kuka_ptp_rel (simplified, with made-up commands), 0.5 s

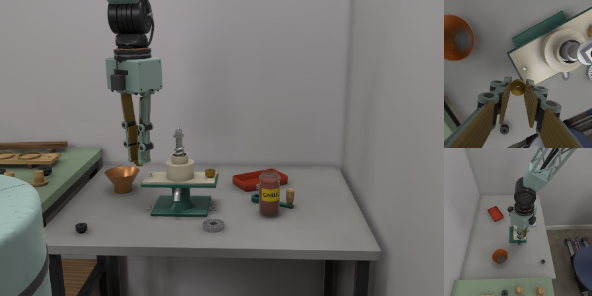R joints 52 48 105 0 26 -150, 505 -600 158, 0 0 -100, -99 -16 0, 24. Torso joints 150. Base. Camera -550 45 512, 72 -64 -27, -66 -75 -1

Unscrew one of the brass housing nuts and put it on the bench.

PTP_REL {A1 -1.73, A2 1.24, A3 2.33, A4 -0.90, A5 -3.72, A6 21.82}
GRIP(0.4)
